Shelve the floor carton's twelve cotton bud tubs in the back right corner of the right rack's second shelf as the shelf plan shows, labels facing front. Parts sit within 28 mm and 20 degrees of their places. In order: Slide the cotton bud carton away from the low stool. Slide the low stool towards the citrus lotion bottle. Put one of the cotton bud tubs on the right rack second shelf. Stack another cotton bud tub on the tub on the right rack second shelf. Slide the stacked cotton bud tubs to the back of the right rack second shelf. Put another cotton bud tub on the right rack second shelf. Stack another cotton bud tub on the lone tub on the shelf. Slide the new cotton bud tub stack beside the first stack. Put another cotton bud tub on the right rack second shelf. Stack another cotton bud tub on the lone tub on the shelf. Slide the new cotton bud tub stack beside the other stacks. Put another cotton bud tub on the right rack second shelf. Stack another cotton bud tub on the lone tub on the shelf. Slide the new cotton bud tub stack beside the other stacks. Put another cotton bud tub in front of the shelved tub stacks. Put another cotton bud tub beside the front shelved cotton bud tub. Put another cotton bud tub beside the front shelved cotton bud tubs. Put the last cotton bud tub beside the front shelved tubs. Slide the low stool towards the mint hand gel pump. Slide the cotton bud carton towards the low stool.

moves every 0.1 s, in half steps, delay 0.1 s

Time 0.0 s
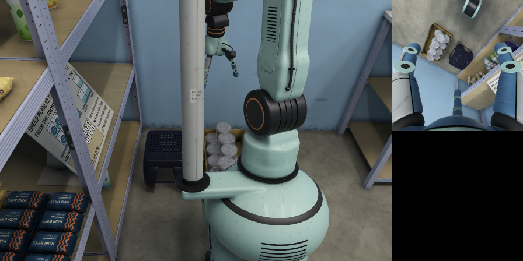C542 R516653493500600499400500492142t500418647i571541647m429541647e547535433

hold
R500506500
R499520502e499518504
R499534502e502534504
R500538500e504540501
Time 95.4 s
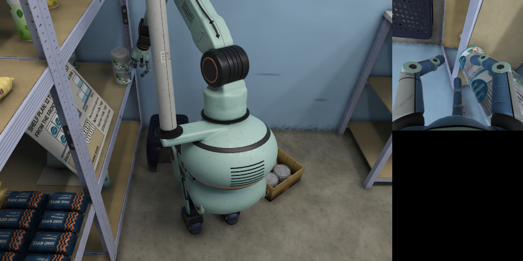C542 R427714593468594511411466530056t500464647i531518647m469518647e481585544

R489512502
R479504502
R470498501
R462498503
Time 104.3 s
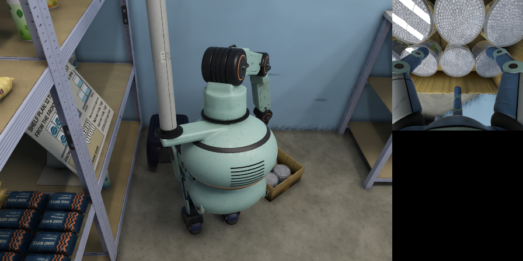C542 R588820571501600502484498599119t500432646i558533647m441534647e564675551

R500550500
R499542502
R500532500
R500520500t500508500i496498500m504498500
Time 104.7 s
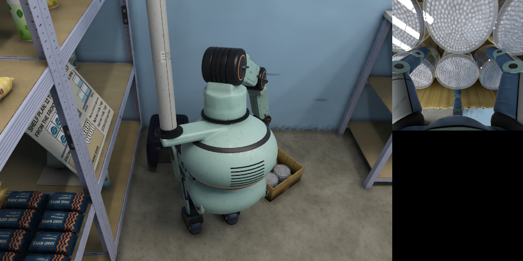C542 R588830571501600502484499599119t500432646i558533647m441534647e562688543

R500510500t500514501i490495500m510494500
Rt500512500i490495500
Ri490494500m509494500
Ri490494500m496502500
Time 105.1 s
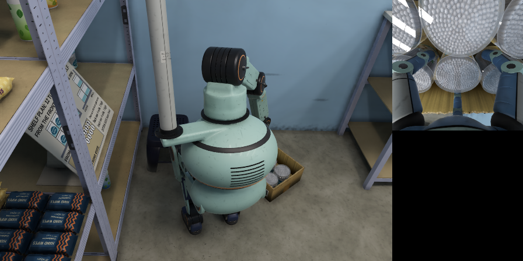C542 R588832571501600502484498599098t500445647i549529647m449529647e561692540

Rt500502500i490494500
Rt500505500i490494500
Rt500507500i496497500
Rt500509500i500500499
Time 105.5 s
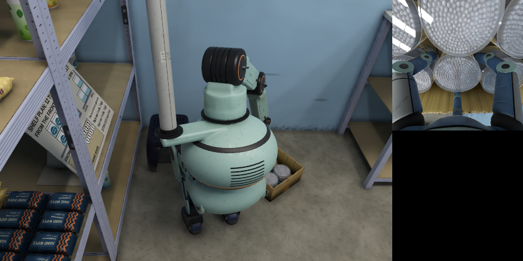C542 R588832571501600502484498599090t500449647i539522647m445531647e561692540

Rt500501500i498499499m502499500
Rt500504499i491495498m509495500
Rt500508499i484491497m516491500
Rt500513498i481489495m519489499
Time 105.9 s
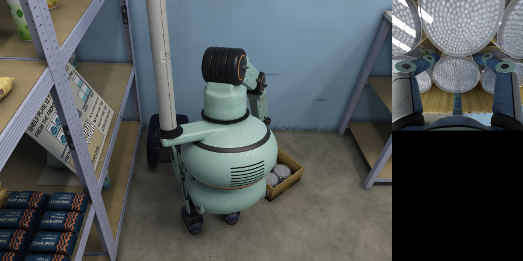C542 R588832571501600502484498599082t500454646i536520646m448530647e561692540

Ri483491496
R500498500
R499492502
R501484503
R502468501
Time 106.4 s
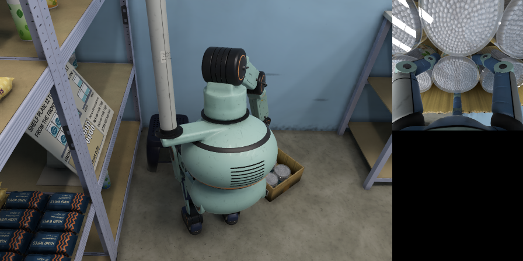C542 R588831571501600502484498599080t500455646i534519646m449529647e561691541

R500450500
R500424500
R501402498
R501384498
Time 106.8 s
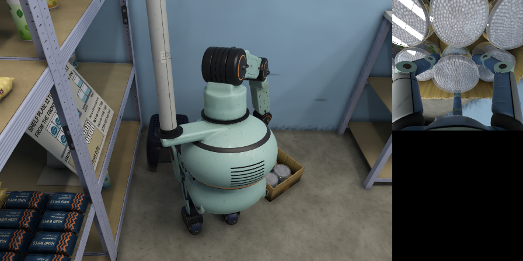C542 R588820571502600503484498599079t500455646i534519646m449529647e564676550

R499380497
R498402496
R498436496
R499468497
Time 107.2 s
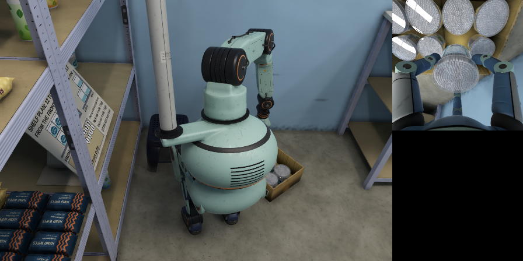C542 R588796571502600503484497599079t500455646i534519646m449529647e566650558

hold
R498498499
hold
B499499499
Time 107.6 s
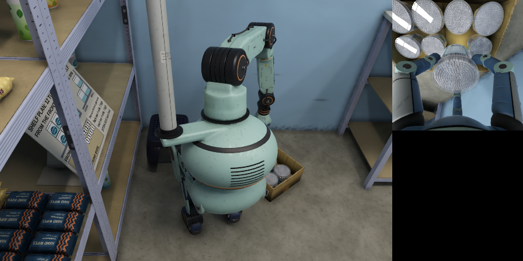C542 R588792571501600502484498599079t500455646i534519646m449529647e566646559

B493495499
B483488499
B476484499
B477485499
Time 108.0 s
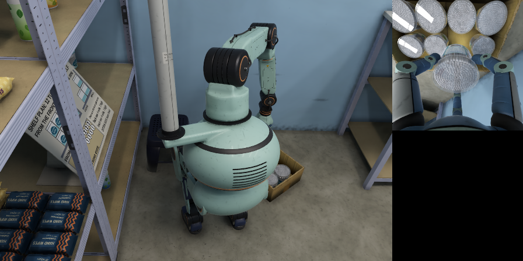C542 R592792569502600502484498599079t500455646i534519646m449529647e569646556

B487491500
hold
hold
hold
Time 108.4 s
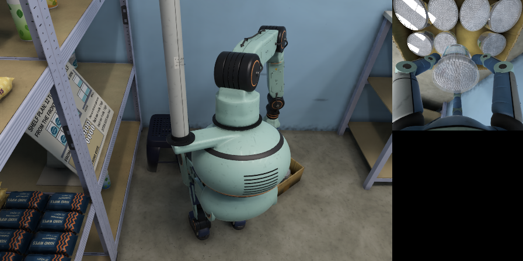C542 R598792564501600502484498599079t500455646i534519646m449528647e576646551

hold
hold
R487492505500506500500
R467482513499512502500
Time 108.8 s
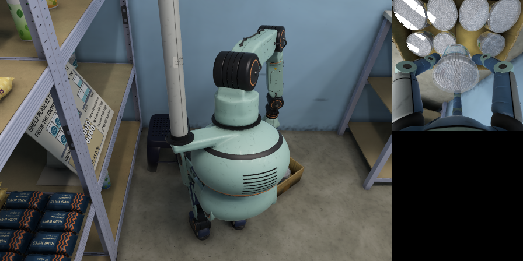C542 R597792564501600502485498599079t500455646i534519646m449528647e575646552

R439470521496520502500
R415458524495530504500
R397446526493536503500
R389442523493538503500
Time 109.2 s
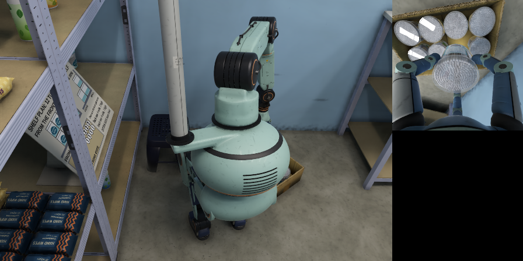C542 R582784569500600499503501600079t500455646i534519646m449528647e566639556

R385440518494540501500
R384438513494540501500
R385440508496538499500
R385440505496538499500
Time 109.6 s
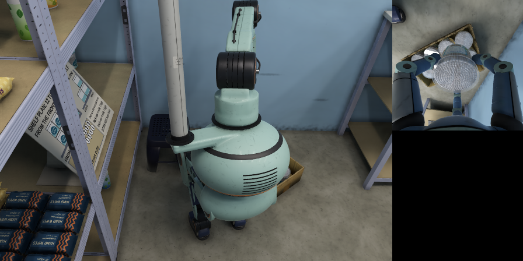C542 R557771573499600495532505594079t500455646i534519646m449528647e548625561

R387440505497538501500
R386440504497538501500
R386440499498538499500
R387440498500538500500
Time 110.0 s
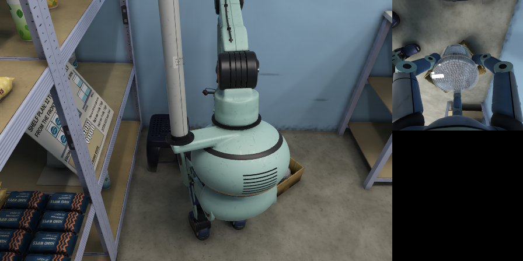C542 R532758573499600494558506582079t500455646i534519646m449528647e530612560

R386440497500538500500
R385442494500538500500
R385442491500538500500
R383442490501538503500
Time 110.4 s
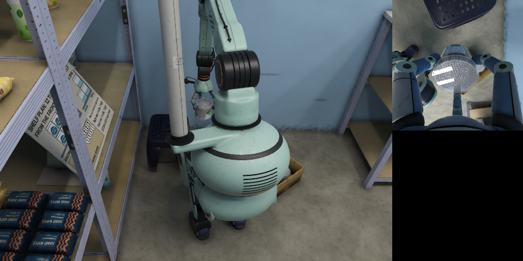C542 R507745572499600495578504562079t500455646i534519646m449528647e513600554

R385444487499538502500
R385444484497540501500
R383442480497542501500
R385442477498544499500
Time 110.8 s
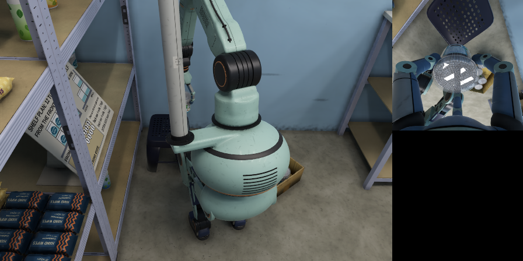C542 R481732569498600495593504536079t500455646i534519646m449528647e500590545

R387442473498544499500
R388440472497544498500
R391438471498544496500
R388434469501544496500
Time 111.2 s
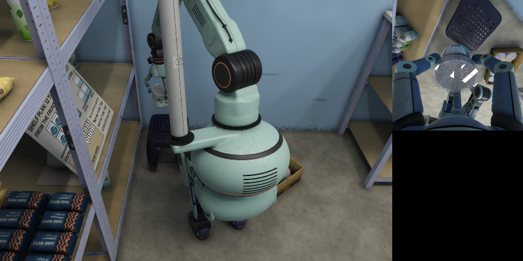C542 R457719564499600495600502504079t500455646i534519646m449528647e490583536

R389434467502544497500
R392438474502542497500
R392456498501534498500
R393478526501526498500
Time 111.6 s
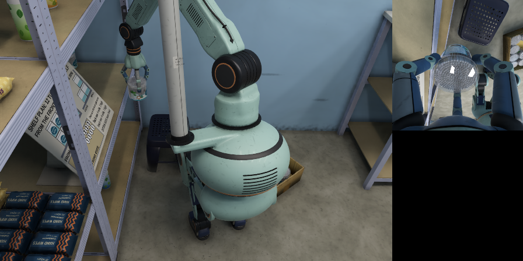C542 R432705558501600497596498473079t500455646i534519646m449528647e482580526

R403502545
R423518552502504501500
R448530544
R468536529
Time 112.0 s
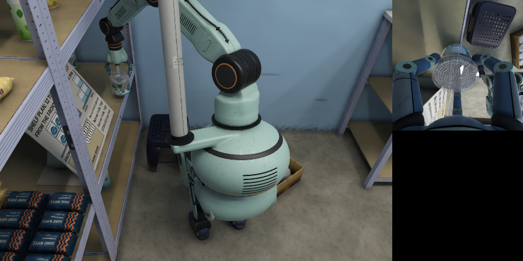C542 R413707568502600497593497464079t500455646i534519646m449528647e472593528

R484532516
R495524507
R501514503
R502508501
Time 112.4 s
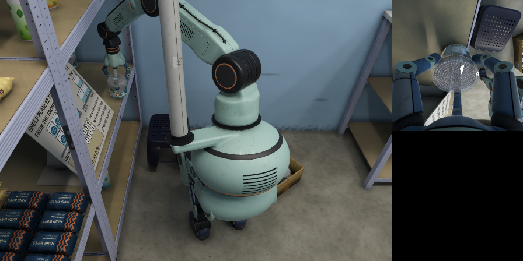C542 R410713571501600498593498464079t500455646i534519646m449528647e468602530

R500504500
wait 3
Rt500506499i491496498m509495500
Rt500499500i499500500m500500501
Rt500498500i502501500m498501500
Rt500496500i504502500m497502500
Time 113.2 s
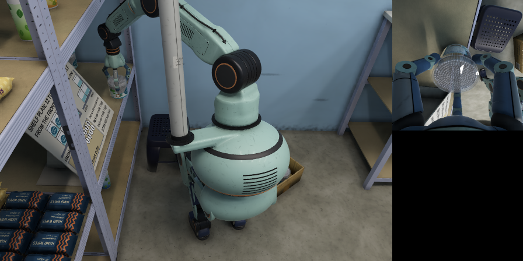C542 R410714571501600498593498464081t500454646i535519646m448529647e468603530

Rt500489500i513508500m493505500
Ri514509500
Rt500494500i510507500m498502499
Rm504499499
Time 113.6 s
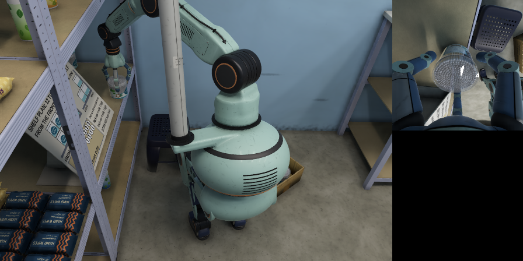C542 R410714571501600498593498464100t500444647i545526647m442533647e468603530

R499500494t500498500i503502500m505498499
R497500483m506497500
R495492482
R497474493
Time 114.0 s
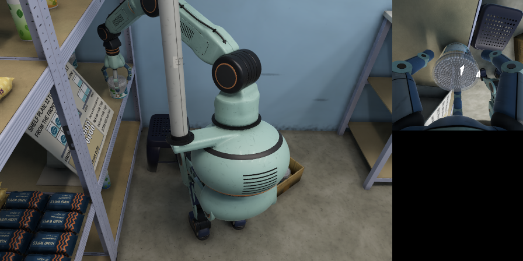C542 R410714569501600498593498464103t500442647i550529647m446531646e468602529

R508454491
R525436478500498500500
R550440459499494502500
R577468434495488504500
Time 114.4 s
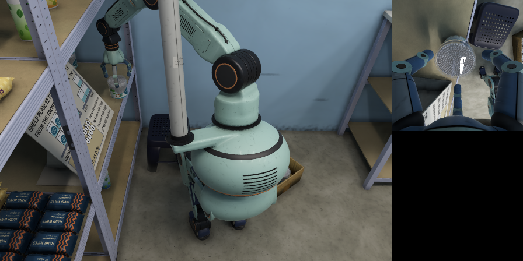C542 R412704566501600498594499465102t500441647i551530647m449530647e471593527

R585498430492478509500
R572516441488464518500
R564538471488464521500
R568562508492472519500
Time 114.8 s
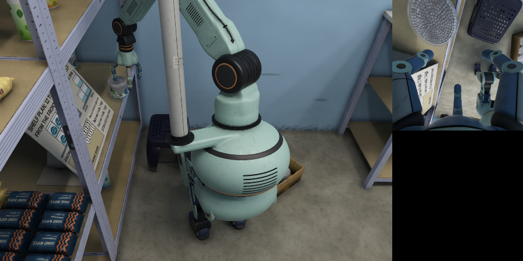C542 R428702552493599493598505481102t500441647i551530647m449530647e482577523

R575580532494484513500
R583588542494494505500
R587590543496502502500
R590588542497506501500
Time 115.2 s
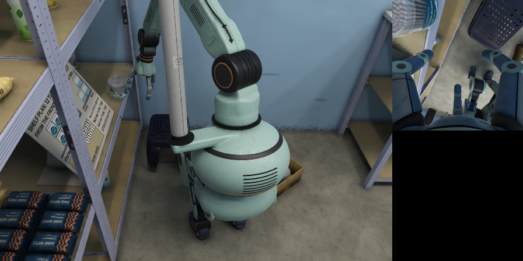C542 R444718556484598486599515494102t500441647i551530647m449530647e487583533

R595586539497508498500
R594584533498510496500
R596582527498510496500
R601580523496512495500
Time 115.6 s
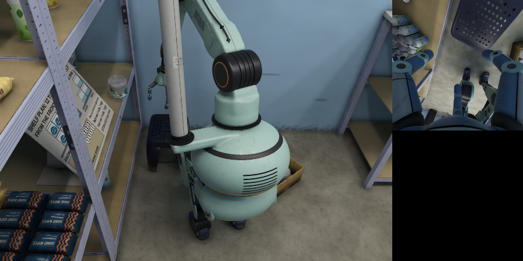C542 R464737565484597484598514488102t500441647i551530647m449530647e493596546

R604578518498512496500
R606578515498512496500
R607574513498514496500
R610570510501514496500
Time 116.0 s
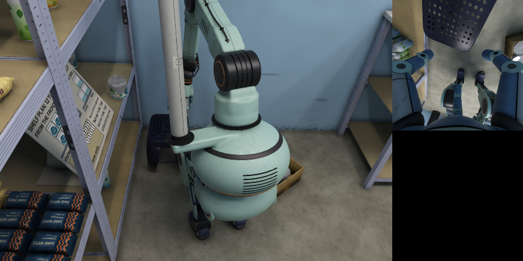C542 R487754569485597482597511479102t500441647i551530647m449530647e504610555

R611566508502514497500
R613564505502514497500
R614560503503512495500
R618556501503512495500
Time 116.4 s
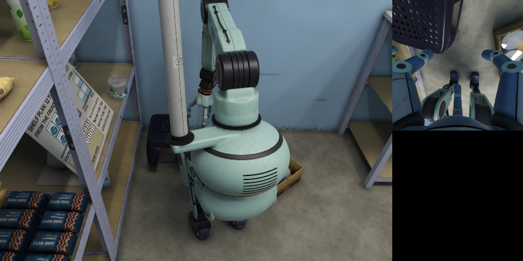C542 R511770570485598484594509468102t500441647i551530647m449530647e519624561

R620554498505514496500
R619550497506514495500
R620546495507512493500
R621542493507512493500
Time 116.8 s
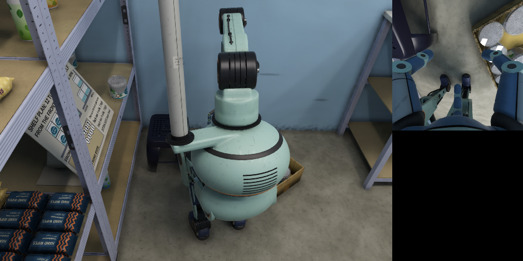C542 R538782570486598488591508459102t500441647i551530647m449530647e538635563

R625540491507512493500
R626538490508512491500
R623538483508512491500
R621538476507512490500
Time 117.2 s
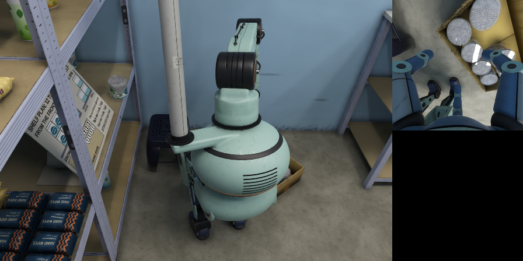C542 R565791568490599495587506451102t500441647i551530647m449530647e556644559

R620542471507512490500
R616548466507512490500
R604556465505510489500
R587566465504508491500
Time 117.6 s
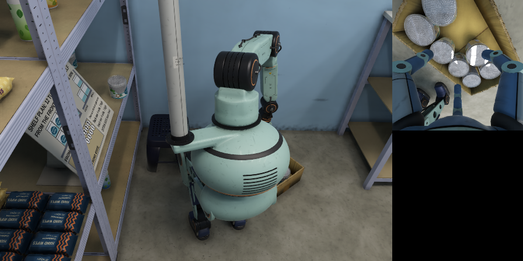C542 R591800561496600500582503444102t500441647i551530647m449530647e573654551

R558562472502506494500
R530552484502504497500
R509534497502502497500
hold
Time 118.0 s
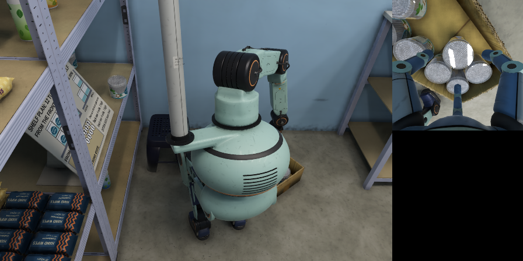C542 R605813555500600502580501440102t500441647i551530647m449530647e580668542

hold
hold
hold
R500516500
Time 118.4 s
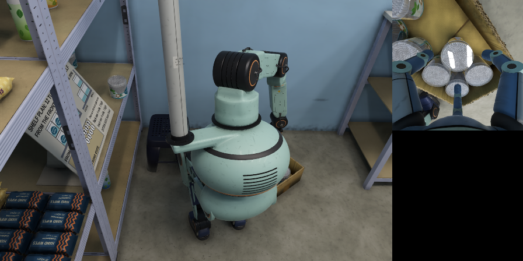C542 R605815555501600502580500439102t500441647i551530647m449530647e580669542

R500532500
R500542500
R499546502
R499544502
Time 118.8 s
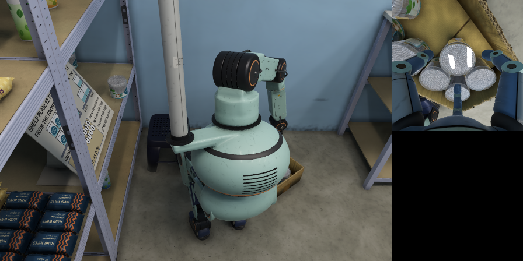C542 R605821555501600502580500439102t500441647i551530647m449530647e579676539

R502540501
R502538501
R500536500
R500528500
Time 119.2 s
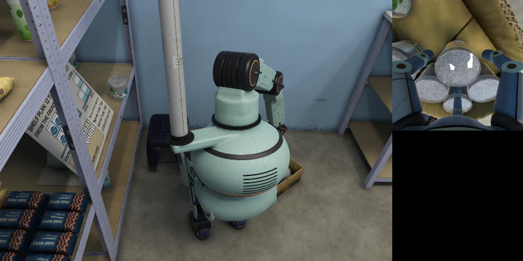C542 R605830555501600502580500439102t500441647i551530647m449530647e576688533

R500518500t500505500i495497500m505497500
Rt500511500i489494500m510494500
Rt500511500i490494500m510494500
Rt500508500i490494500m510494500
